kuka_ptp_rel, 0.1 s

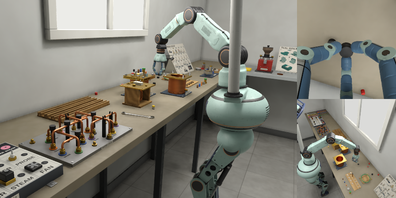R joints 25 45 75 3 55 -117, 546 -256 944, 0 0 -100, 0 100 0, 17, tips 0 -17 146, 14 8 146, -14 8 146. Torso joints 304. Base. Camera -296 1501 1306, 45 -85 -28, -88 -48 5

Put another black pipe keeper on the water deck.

PTP_REL {A1 -1.77, A2 -2.23, A3 2.46, A4 -0.18, A5 -0.30, A6 1.86}
GRIP(2.5)
